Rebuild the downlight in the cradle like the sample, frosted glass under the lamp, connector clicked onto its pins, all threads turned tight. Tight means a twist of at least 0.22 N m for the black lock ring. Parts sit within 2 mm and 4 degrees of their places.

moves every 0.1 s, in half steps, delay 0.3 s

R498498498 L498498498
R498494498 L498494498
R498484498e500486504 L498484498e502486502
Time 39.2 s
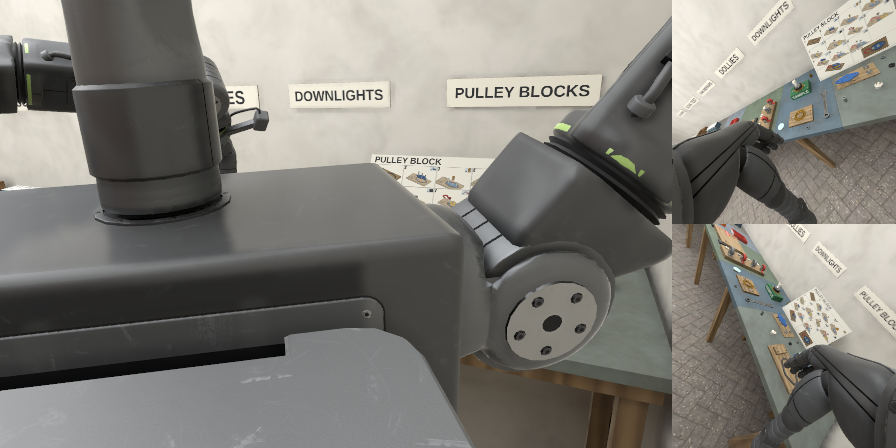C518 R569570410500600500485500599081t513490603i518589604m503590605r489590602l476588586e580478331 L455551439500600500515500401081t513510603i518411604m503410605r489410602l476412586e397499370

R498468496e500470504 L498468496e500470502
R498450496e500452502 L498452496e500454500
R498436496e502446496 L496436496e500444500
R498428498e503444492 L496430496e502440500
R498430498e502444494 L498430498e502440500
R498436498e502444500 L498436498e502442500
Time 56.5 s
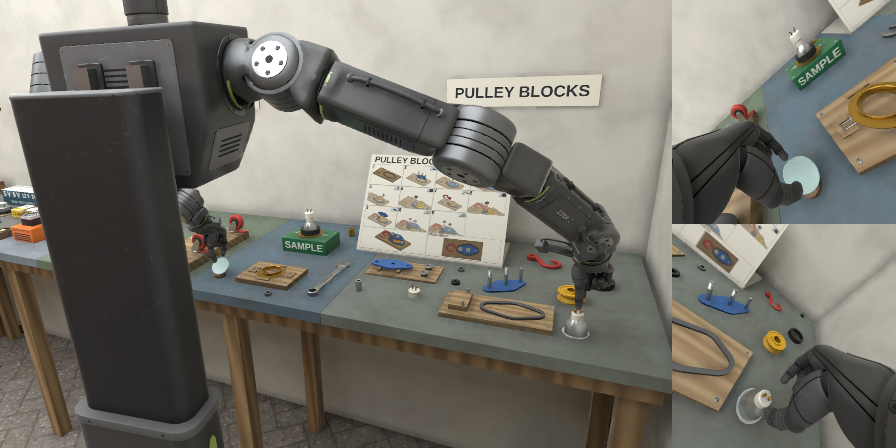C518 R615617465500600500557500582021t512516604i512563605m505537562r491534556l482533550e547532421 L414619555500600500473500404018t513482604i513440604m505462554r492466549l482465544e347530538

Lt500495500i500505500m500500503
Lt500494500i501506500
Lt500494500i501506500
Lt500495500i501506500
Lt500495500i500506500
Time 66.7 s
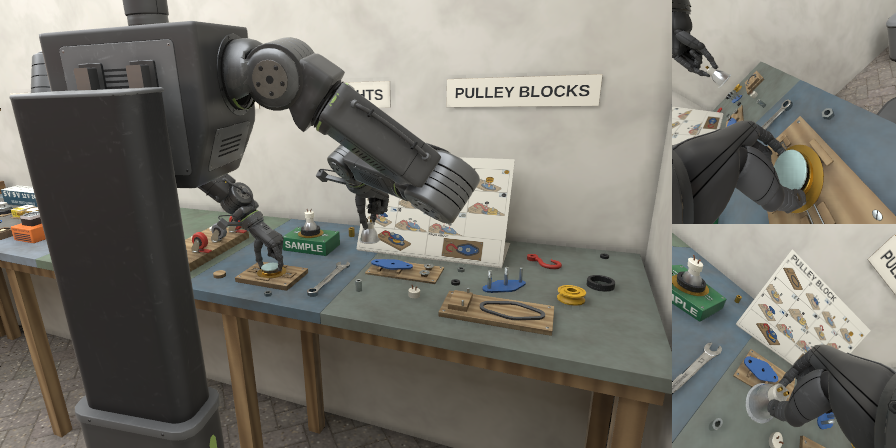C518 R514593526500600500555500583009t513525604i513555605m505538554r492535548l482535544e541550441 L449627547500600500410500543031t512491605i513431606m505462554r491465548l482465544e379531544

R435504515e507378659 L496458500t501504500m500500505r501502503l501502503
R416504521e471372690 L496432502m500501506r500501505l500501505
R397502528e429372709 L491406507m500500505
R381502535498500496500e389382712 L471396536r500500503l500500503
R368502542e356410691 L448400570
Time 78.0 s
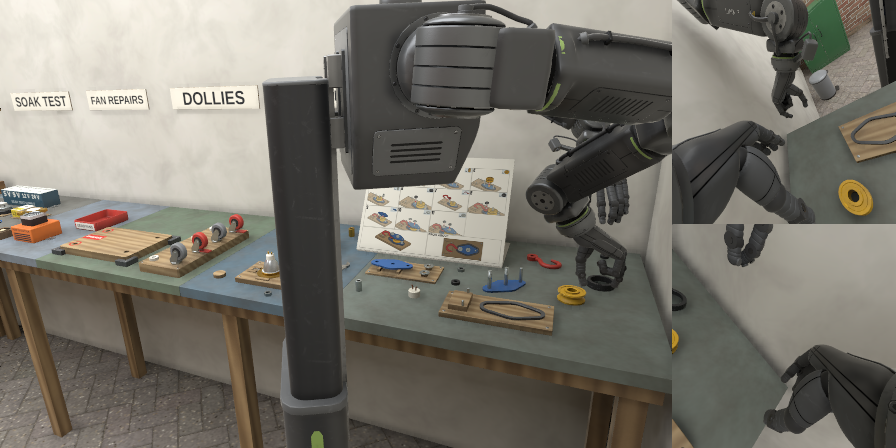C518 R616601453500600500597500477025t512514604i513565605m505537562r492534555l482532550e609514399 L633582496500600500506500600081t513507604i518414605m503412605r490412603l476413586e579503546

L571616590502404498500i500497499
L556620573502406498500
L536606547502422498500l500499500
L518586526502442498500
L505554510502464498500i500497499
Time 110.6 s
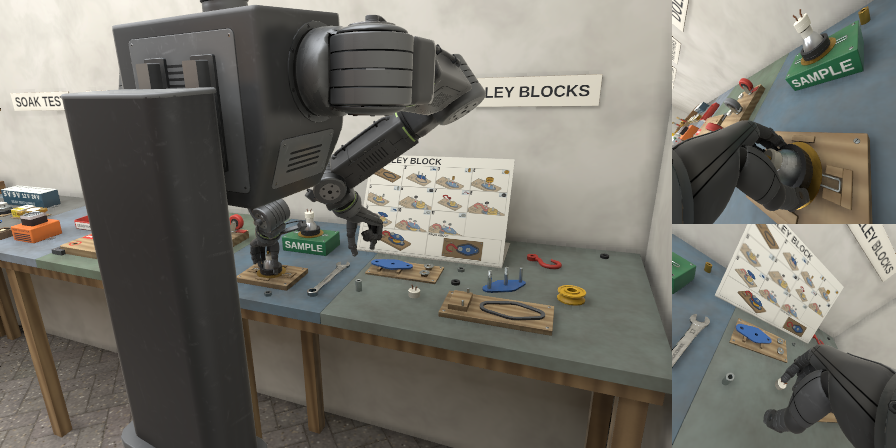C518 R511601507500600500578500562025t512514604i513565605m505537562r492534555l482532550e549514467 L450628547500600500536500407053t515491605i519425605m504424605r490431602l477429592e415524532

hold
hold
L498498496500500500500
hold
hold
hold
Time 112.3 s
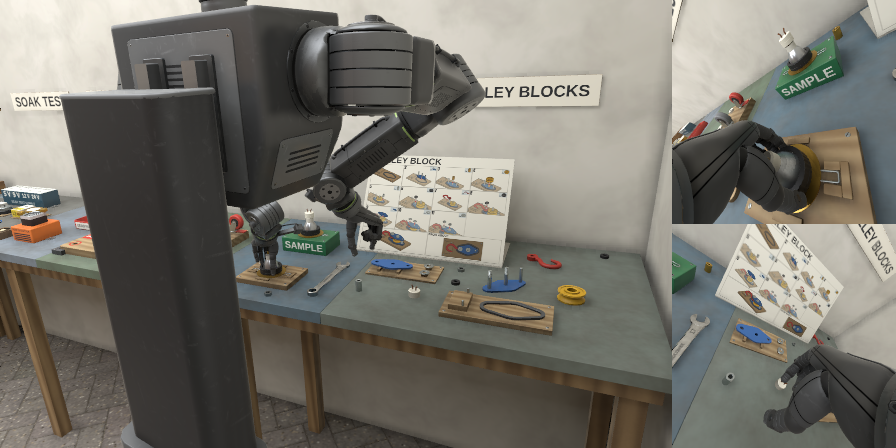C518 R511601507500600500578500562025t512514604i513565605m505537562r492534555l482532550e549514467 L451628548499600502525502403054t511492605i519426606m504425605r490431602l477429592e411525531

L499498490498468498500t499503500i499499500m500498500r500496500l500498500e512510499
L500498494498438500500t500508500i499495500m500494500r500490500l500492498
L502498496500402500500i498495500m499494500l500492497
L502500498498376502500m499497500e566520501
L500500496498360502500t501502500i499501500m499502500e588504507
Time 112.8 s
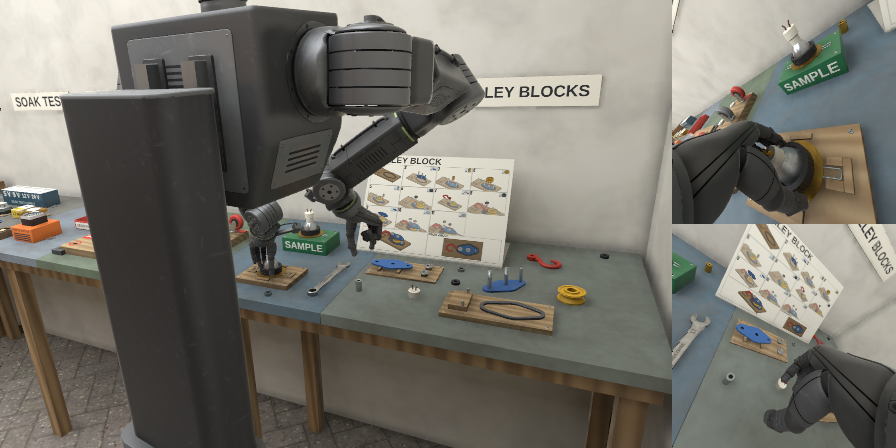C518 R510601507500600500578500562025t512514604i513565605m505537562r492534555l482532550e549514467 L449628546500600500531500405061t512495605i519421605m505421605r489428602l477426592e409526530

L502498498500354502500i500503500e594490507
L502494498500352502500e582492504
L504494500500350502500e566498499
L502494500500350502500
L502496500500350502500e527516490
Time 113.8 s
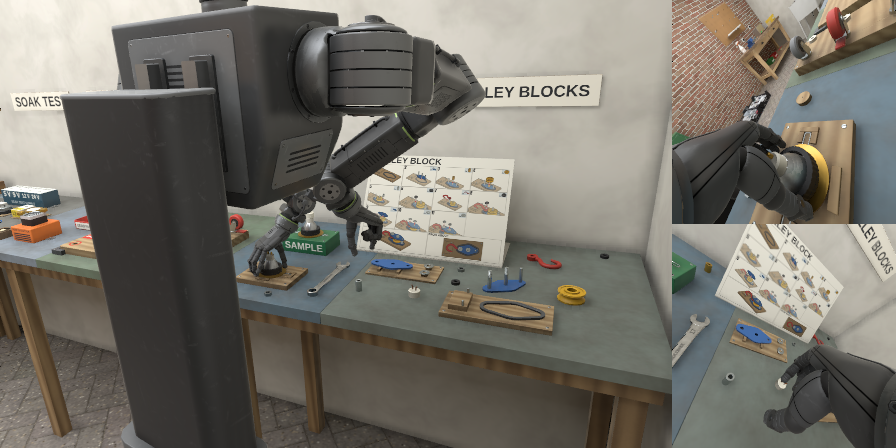C518 R511601507500600500578500562025t512514604i513565605m505537562r492534555l482532550e549514467 L449628546500600499591500541070t512502605i518419605m503419606r489419602l477421590e428530530

L494496498500350500500e420504498
L494496498498350500500
L496496498498350500500
L498496498498352500500
L498496496500352500500
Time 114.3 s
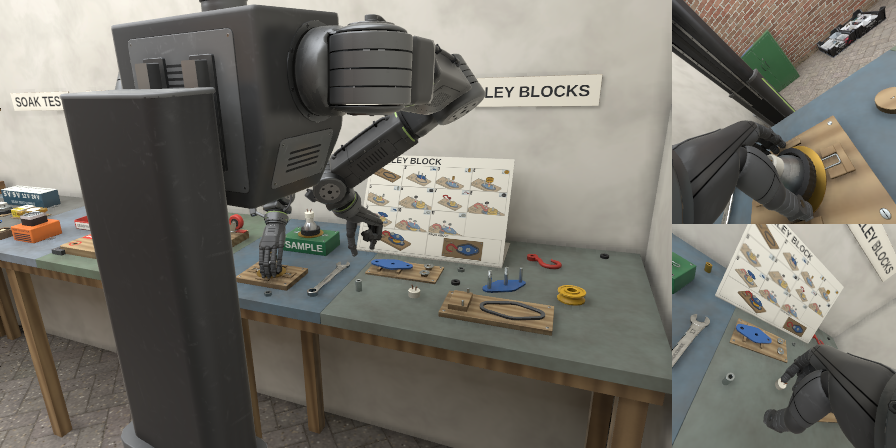C518 R511601507500600500578500562025t512514604i513565605m505537562r492534555l482532550e549514467 L449628546500600500506500600070t512502605i518419605m503419606r489419602l477421590e419534529

L498496496500350500500
L498496494500350500500
L498494494500350498500
L499494492500350498500
L503494492500350498500
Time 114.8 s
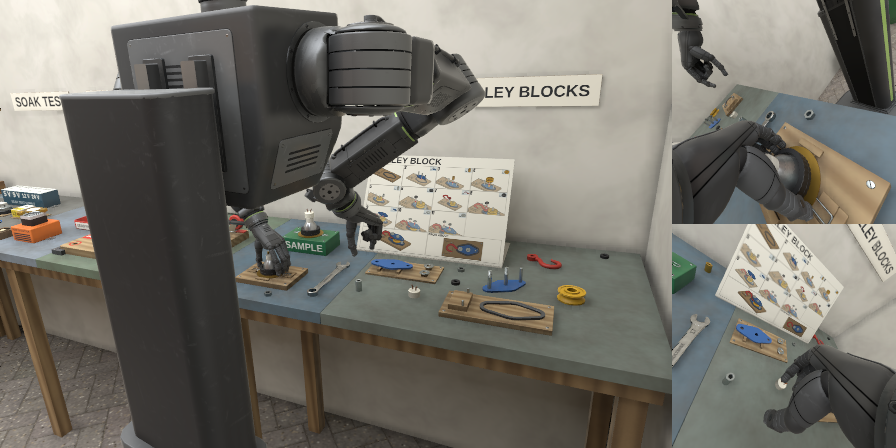C518 R511601507500600500578500562025t512514604i513565605m505537562r492534555l482532550e549514467 L449628547499600500426500567070t513502605i518419605m503419606r489419602l477421590e397530526

L503496492502360498500e494472506
L498496494502382500500e504486506
L494498494500406502500
L493498491498430502500
L493498491498450502500
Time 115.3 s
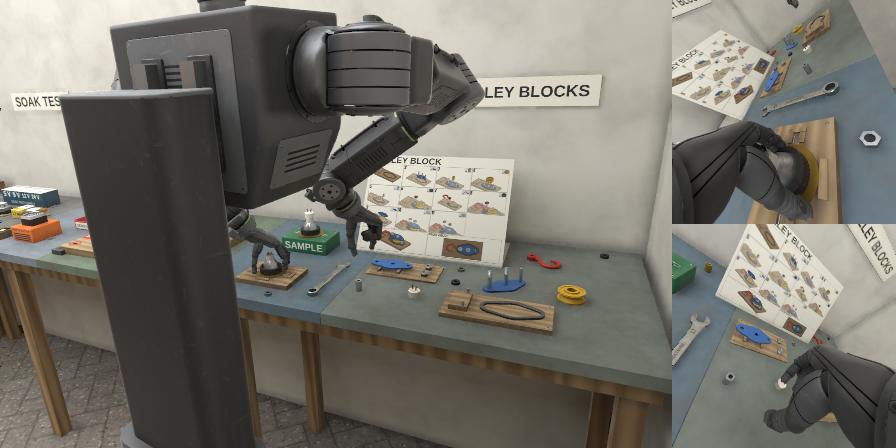C518 R511601507500600500578500562025t512514604i513565605m505537562r492534555l482532550e549514467 L450628546501600499407500464070t513502605i518419605m503419606r489419602l477421590e387524523

L495498492500470502500
hold
hold
hold
Li499503501m500503500
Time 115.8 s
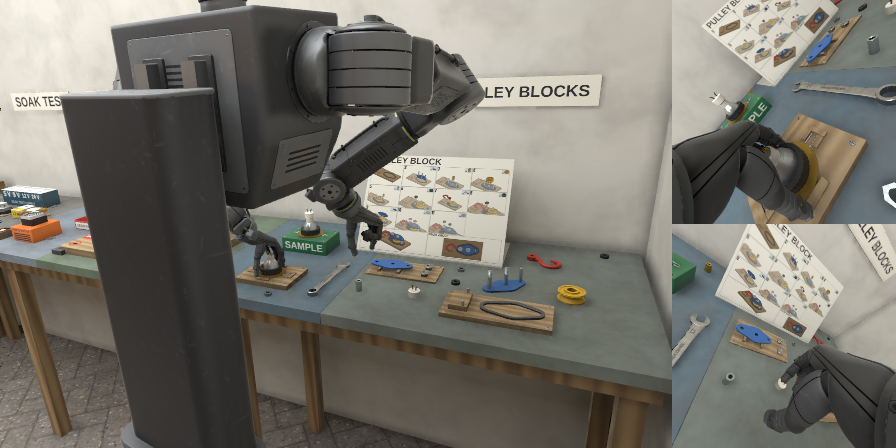C518 R511601507500600500578500562025t512514604i513565605m505537562r492534555l482532550e549514467 L449628546501600498434499425072t513502605i518418605m503418605r489419602l477421590e387524523

Lm500504500
Lt500497500i499502501m500501500r500504500l500506502
Lt500491500i499501500m500499500r500510500
L500498496500502500500t500490500m500499500r500511500
Lt500494500i500501500r500499500
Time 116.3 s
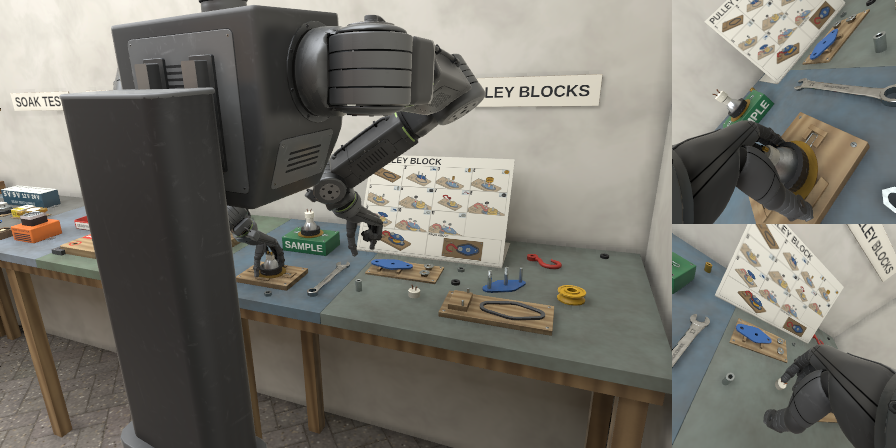C518 R511601507500600500578500562025t512514604i513565605m505537562r492534555l482532550e549514467 L449628545500600499436499423073t513502605i518417605m503417605r489419602l477421590e387524523

L500498496500512500500t500500501i500504501m500502500l499492498
L500498496500532498500t500493500i500508501m500505500
L500498498500560498500t501483499i500513502m500507500r501502500
L500498498500594498500t501481498i500513502m500507500
L498498498500620498500t501482496i500517500m500512500l500499500
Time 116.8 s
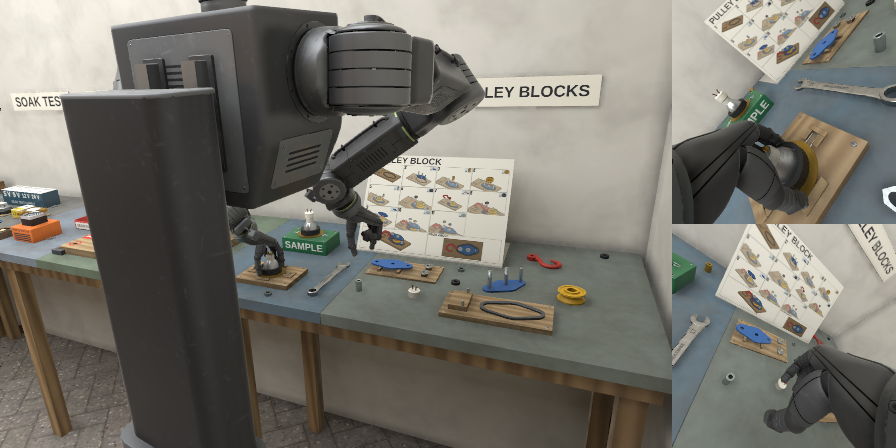C518 R511601507500600500578500562025t512514604i513565605m505537562r492534555l482532550e549514467 L449628545500600498435499424064t513493605i518417605m503416605r489423603l478428593e387524523

L496498498500636498500i499517499r500502500l500505501
L496498498500642498500t502481495r500502500
L494498496502644498500t503479495i500513499r500502500
L496498496500644498500r500503500
L498498494500644498500t503478496i500512500m501507499
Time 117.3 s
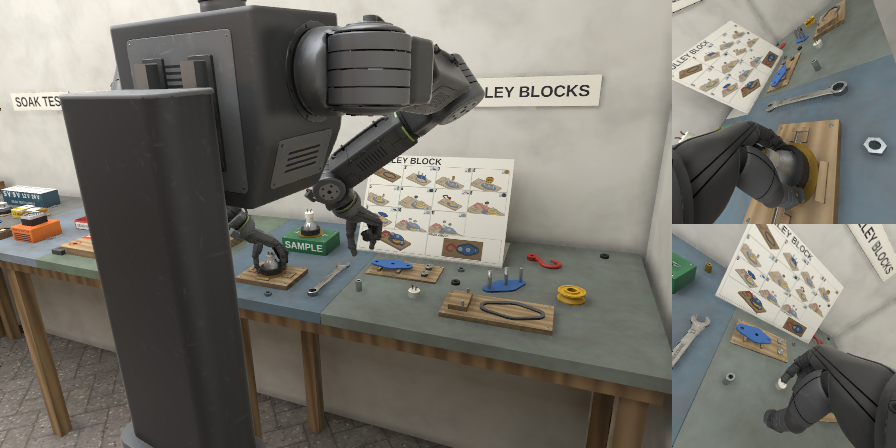C518 R510601507500600500578500562025t512514604i513565605m505537562r492534555l482532550e549514467 L449628546501600498404501473053t512488605i518423606m502421606r490425603l477424591e386525523

L500498494500642498500
L500496494500642500500
L503496492500644500500
L503496492498644500500t504478496i500509500m501505500
L505498490498644500500e620512510
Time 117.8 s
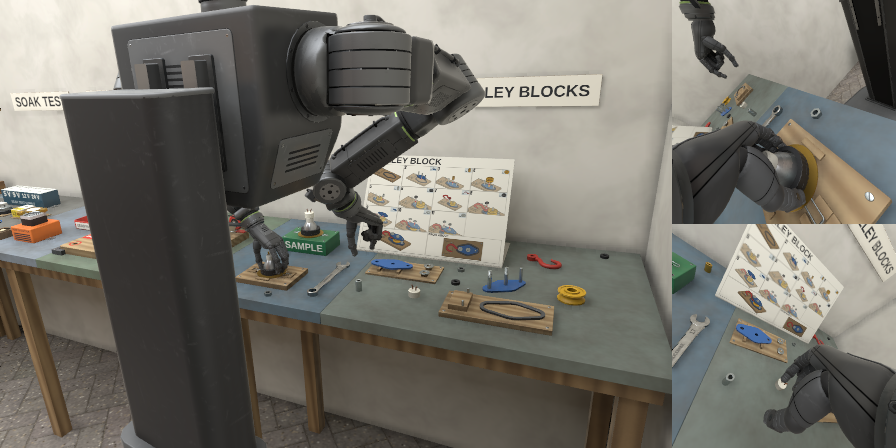C518 R511601507500600500578500562025t512514604i513565605m505537562r492534555l482532550e549514467 L448628547501600500423501564053t511490604i517425605m502423605r489427602l477428592e398531526

L505498490500644500500t501477496r500503500
L507496491500646500500t497475496
L509496491500646500500t492479497i501503500
L509496487500646500500t490482498i501502500m501500500r500502500
L507498485500646500500t488484498i501501500r500500499
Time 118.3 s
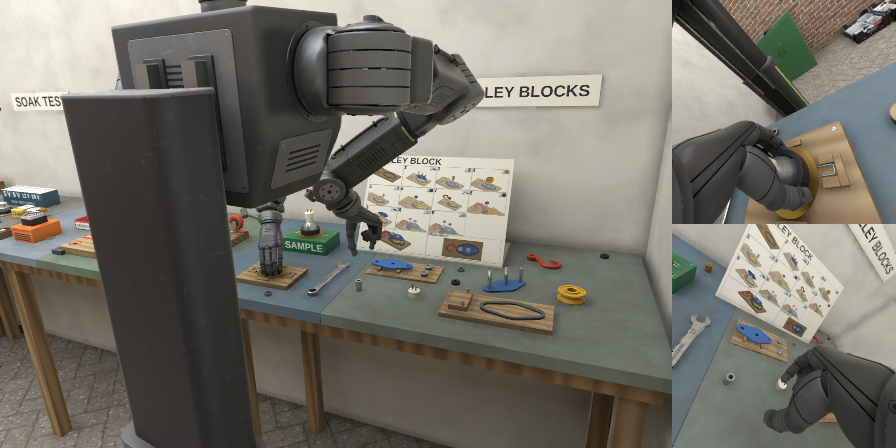C518 R510601507500600500578500562025t512514604i513565605m505537562r492534555l482532550e549514467 L448628547501600499498501600051t518492605i517429605m503426605r490428602l477428592e418533529

L505498482500634500500t494483498i499504500m500501500
L503498484500610500500t496476497i499507500m500503500r500499500
L499498486500584500500t498474496
L499498486500568500500t497474496i498509499r500501500
L497498488500560500500t494474496
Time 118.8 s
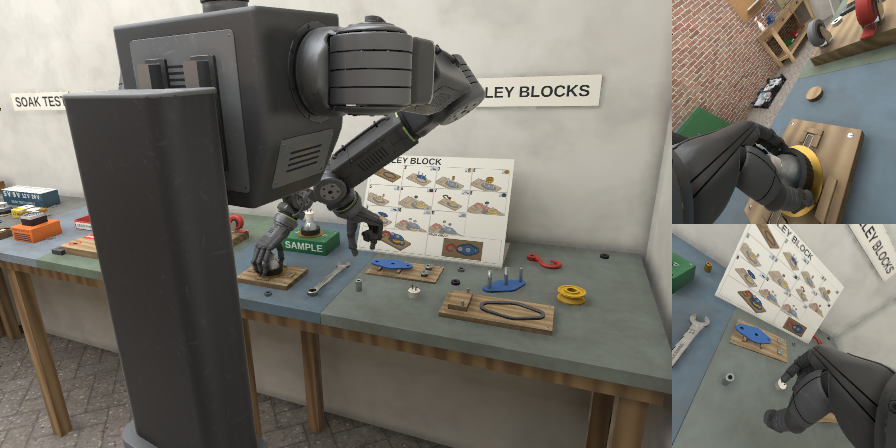C518 R511602507500600500578500562025t512514604i513565605m505537562r492534555l482532550e549514467 L449628548501600499581500559053t518494605i519429605m504427605r490431602l477428592e429529531

L497500486500558500500m500503499e512482503
L497500486500558500500i499510500r500499500
L497500486500558500500t492476497
L495500486498556500500i499511500
L495500486498556500500e486496503
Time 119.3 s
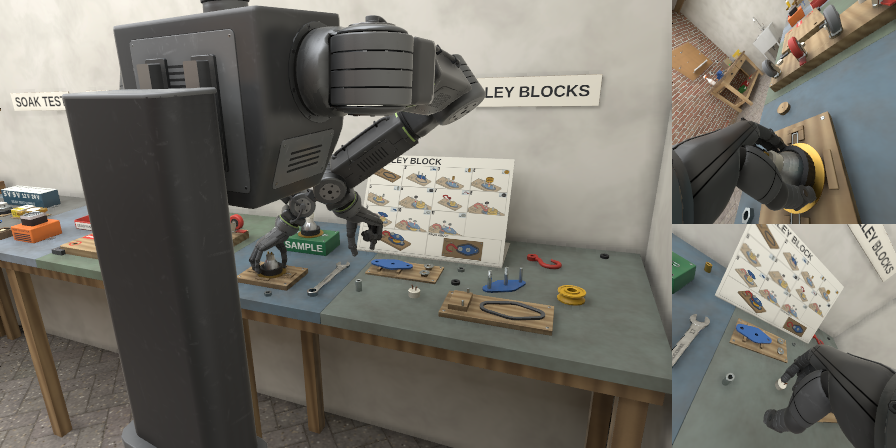C518 R511601507500600500578500562025t512514604i513565605m505537562r492534555l482532550e549514467 L450628547501600499600499504052t522493604i518428605m504428605r490431602l477428592e430525532

L495500486498556498500t491477497i499513500r500501500e482498503
L495500486498556498500e480498502
L495500486500558498500t489478497i500513499e474500502
L495500486500558498500e472502502
L495500488500552500500t488479497i500514499m501505500r500499500e466508499
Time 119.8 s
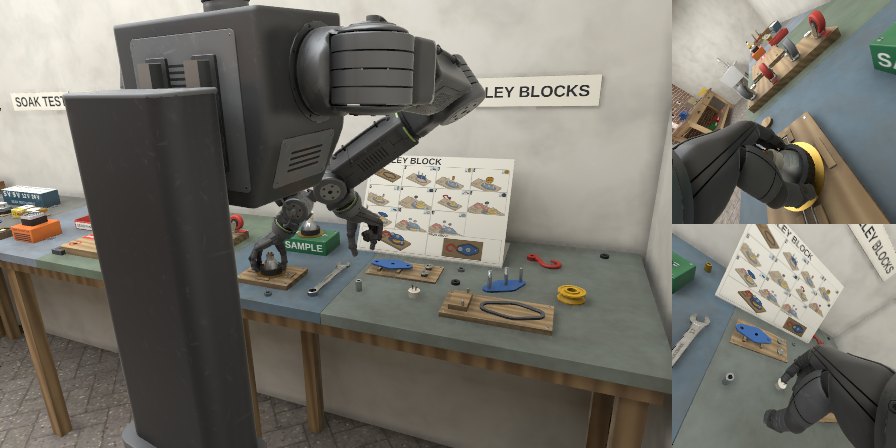C518 R511602507500600500578500562025t512514604i513565605m505537562r492534555l482532550e549514467 L450628547500600499594499467052t524491605i518426606m503427605r490430602l477428592e430523532

L495500488498542500500e470506500
L495500490498532500500t487479496e474506498
L495500490498524498500
L497500490498522498500t485479496r500501500
L500498496500496500500
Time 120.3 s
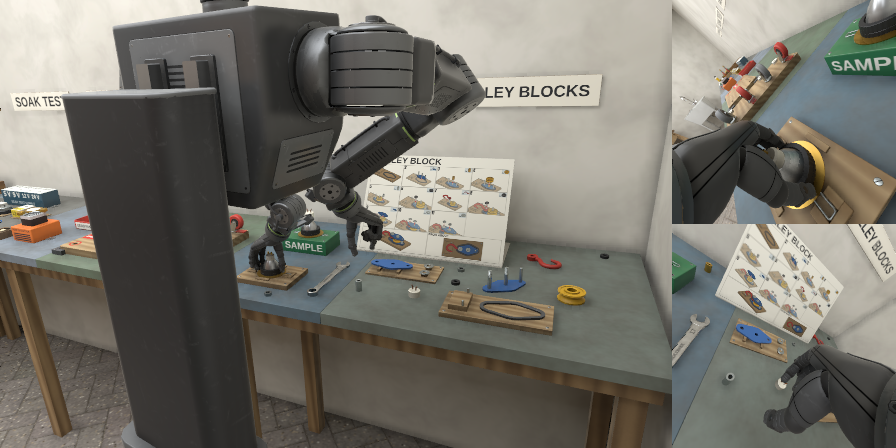C518 R511601507500600500578500562025t512514604i513565605m505537562r492534555l482532550e549514467 L450628547500600499577499436052t524491605i517425605m503427605r490431602l477428592e424523533

hold
Lt492479496i501516499
hold
Lt496479496r500499500
R502494494 Lt498487499i500509500m501503500
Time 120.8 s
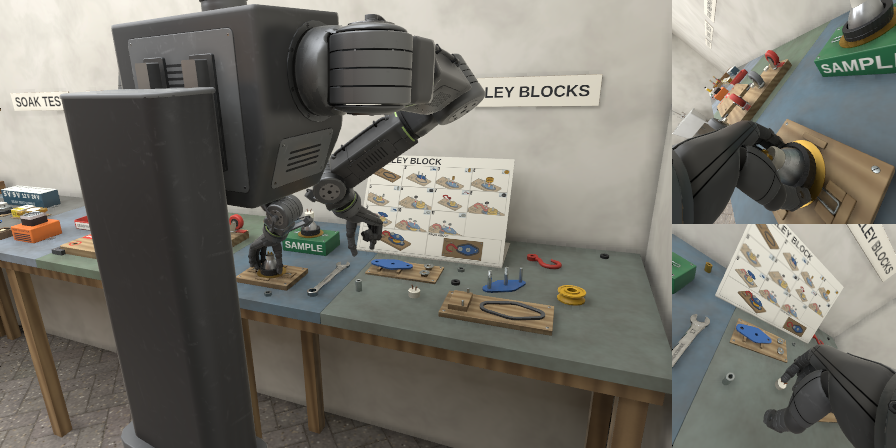C518 R510601507500600500578500562025t512514604i513565605m505537562r492534555l482532550e549514467 L450628547500600499573499431053t516491605i517425605m503427605r490431602l477428592e423524532

R511480489 Lt500498500i500502500m500501500r500500501
R524462482e523460492 Lt500501500i500499500m500499500r500499500l500499500
R538436473e537436483 Lt499501500i500498500m500498500r500499500l500498500
R553414464e548410472 Lt499502500i500498500m500498500r500498499l501500500e502502500
R564392457e553380460 Lt499502500i500498500m500497500r500497500l500499500
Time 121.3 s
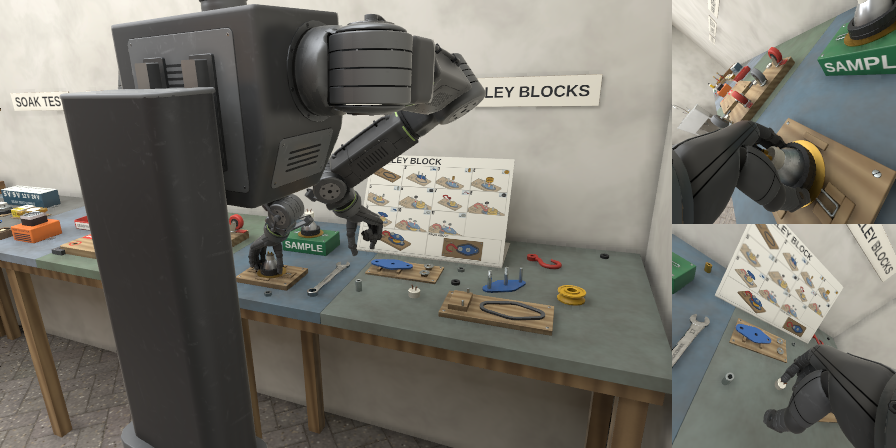C518 R511601507500600500578500562025t512514604i513565605m505537562r492534555l482532550e549514467 L450628547500600499574499433053t516492605i518425605m504426605r490430602l477428592e423524532

R570380449e550366448 L500490498500496500500t498509500i499494500m500493500r500490500l500493498
R574374448e541346435 L500472498500486500500t498509500m500494500r500490500l499492497
R574374448e526336426 L500444498502472500500t497506500i499497500m500497500r500493500
R570380449e519350417 L500408498502452500500i500502500
R562394455e521380413 L506378494502432500500e495422516
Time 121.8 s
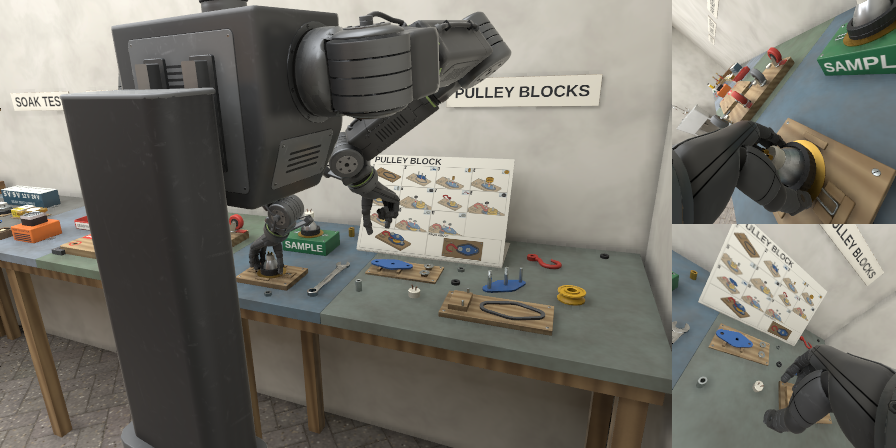C518 R521585500500600501578500562025t512514604i513565605m505537562r492534555l482532550e558496461 L450628546500600499574499433063t516496605i518420605m503422605r490426602l477424591e423524532

R547418464 L519358491502410500500e527394514
R534442475 L541360483500392500500e559386511
Re511474469 L572384474500378502500e590404501
L601416464500368502500e607438490
L626450456500364502500e616476483
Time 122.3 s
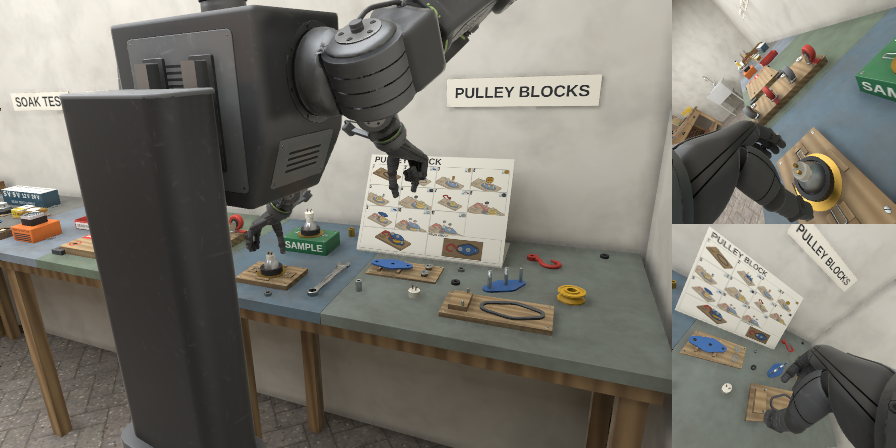C518 R533563492500600501578500562025t512514605i513565605m505537562r492534555l482532550e563470446 L450611546501600500592499461071t513502605i518419605m503419605r490419602l477421590e421513535

L642472451500362500500e608504478
L651486448500362500500e592528477
R498498496 L655494444500362498500e572542480
L655498444498362498500e558544481
L657498444498362498500e539542483
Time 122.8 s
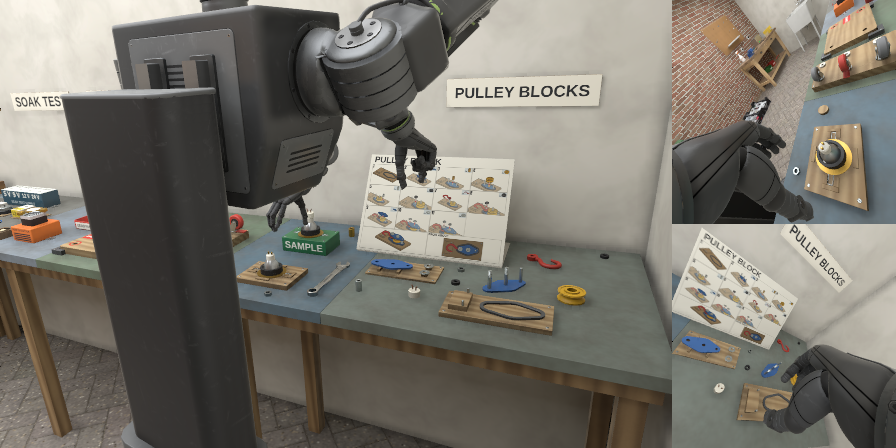C518 R536559490500600501578500562025t512514605i513565605m505537562r492534555l482532550e565466442 L468596540500600501590500543071t513502605i518419605m503419605r490419602l477421590e439501533

L655498446498362498500
L655498446498362498500e517534491
L653498446498362498500e517524493
L651500448500362498500
L647504447500362498500
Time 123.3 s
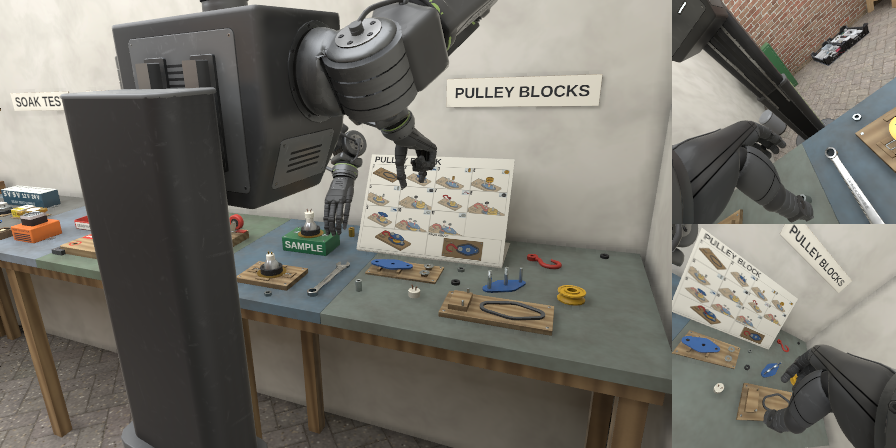C518 R536559490500600500578500562025t512514605i513565605m505537562r492534555l482532550e565466442 L498595530499600501521499598071t513502605i518419605m503419605r490419602l477421590e450508530

L638514451500360496500
L622532456500360496500
L595544465500372496500
L560544477500404496500
L531538488500434494500
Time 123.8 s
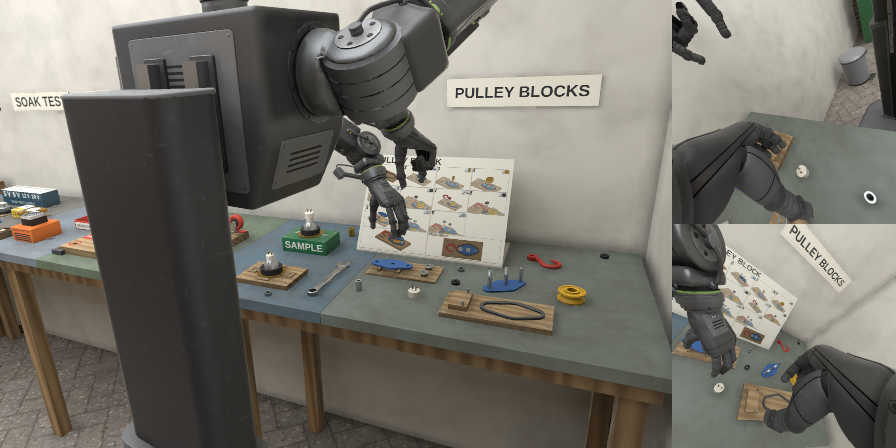C518 R536559490500600500578500562025t512514605i513565605m505537562r492534555l482532550e565466442 L527596520498600501436498576071t513502605i518419605m503419605r490419602l477421590e455509528

L510534495500456496500
L502532498500466496500
L500530498500470498500
L502528498502472498500
L500528498502472500500
